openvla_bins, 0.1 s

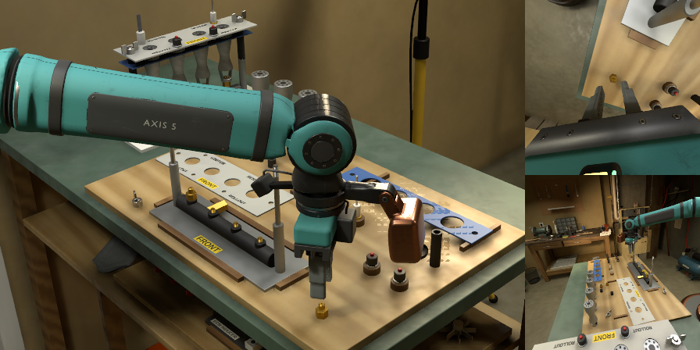R 81 145 1138, 4 87 49, 27 -48 84, 31. Camera 1608, -5 -87 -48

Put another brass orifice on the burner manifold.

128 129 128 128 128 128 71
